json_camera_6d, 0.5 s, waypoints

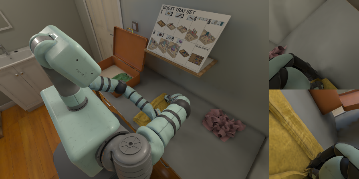R 274 103 1014, 28 52 81, -47 -66 59, 0, tips 13 44 100, 19 45 104, 5 36 99. L 223 308 829, 7 69 72, -93 -21 30, 0, tips 15 -36 102, 18 -48 105, 8 -47 105. Base. Camera 836, -7 -69 -72
{"right": {"position": [0.274, 0.103, 1.014], "rotation": [-0.841, 0.538, -0.062, -0.466, -0.661, 0.589], "gripper": 0.000, "thumb": [0.013, 0.044, 0.100], "index": [0.019, 0.045, 0.104], "middle": [0.005, 0.036, 0.099]}, "left": {"position": [0.223, 0.308, 0.829], "rotation": [-0.360, 0.690, -0.628, -0.930, -0.214, 0.298], "gripper": 0.000, "thumb": [0.015, -0.036, 0.102], "index": [0.018, -0.048, 0.105], "middle": [0.008, -0.047, 0.105]}, "base": [0.000, 0.000, 0.000]}

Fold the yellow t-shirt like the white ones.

{"right": {"position": [0.276, 0.099, 1.010], "rotation": [-0.845, 0.531, -0.059, -0.458, -0.663, 0.592], "gripper": 0.000, "thumb": [0.018, 0.068, 0.082], "index": [0.016, 0.022, 0.091], "middle": [0.004, 0.034, 0.098]}, "left": {"position": [0.219, 0.298, 0.821], "rotation": [-0.361, 0.681, -0.637, -0.929, -0.200, 0.313], "gripper": 0.000, "thumb": [0.018, -0.065, 0.083], "index": [0.016, -0.023, 0.092], "middle": [0.005, -0.035, 0.098]}, "base": [0.000, 0.000, 0.000]}
